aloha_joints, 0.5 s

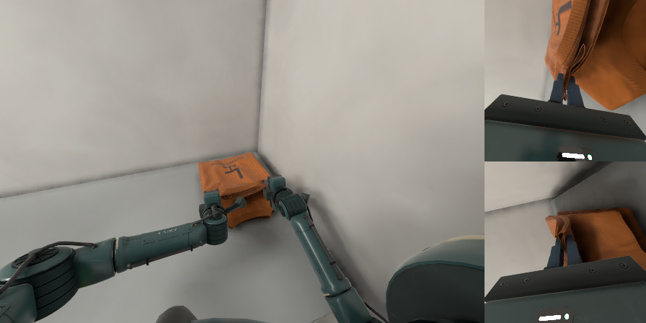R joints 4 9 -1 105 -3 -45 100, 568 -283 95, 90 -10 -42, -42 1 -91, 8. L joints 61 6 -97 82 -6 -71 9, 568 -67 94, 90 -11 -42, -42 -1 -91, 9. Torso joints 414. Base. Head -18 36. Camera 113 -27 577, 77 -25 -59, -31 -95 0
[1.070, 0.100, -1.701, 1.437, -0.097, -1.237, 0.162, 0.08, 0.066, 0.150, -0.012, 1.838, -0.048, -0.778, 1.748, 0.07, 0.414, 0.000, 0.000, 0.000, -0.316, 0.630]

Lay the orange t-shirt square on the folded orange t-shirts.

[1.050, 0.095, -1.734, 1.456, -0.103, -1.276, 0.191, 0.05, 0.009, 0.138, -0.004, 1.861, -0.067, -0.763, 1.750, 0.05, 0.414, 0.000, 0.000, 0.000, -0.315, 0.631]
